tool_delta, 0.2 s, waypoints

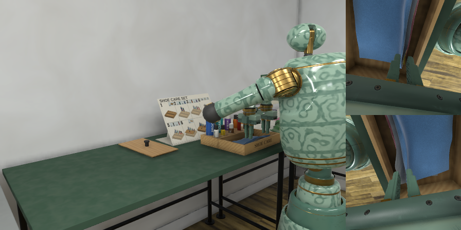R 514 386 1529, -1 100 0, -63 0 78, 14. L 390 386 1425, 0 100 0, 64 0 -77, 14. Base. Camera 466, -1 18 98, 100 3 0

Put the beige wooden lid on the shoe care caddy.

R500500481500500500500 L501499477500500501500
